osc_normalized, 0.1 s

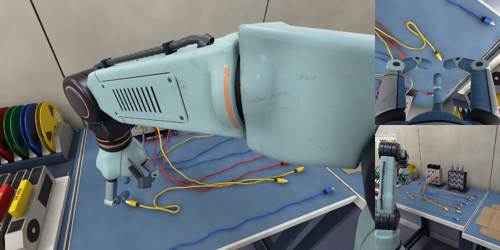R 356 231 102, 0 0 -100, 10 100 0, 27, tips 0 -21 133, 18 11 133, -19 11 132. Base. Head -18 38. Camera 76 183 488, 75 -24 -62, -31 -95 0

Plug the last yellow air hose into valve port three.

[0.000, 0.000, -0.034, -0.001, -0.001, -0.011, 0.63, 0.000, 0.000, 0.000, 0.000, 0.000, 0.000, 0.000, 0.000, 0.000, 0.000, 0.000, 0.000, 0.000, 0.000]
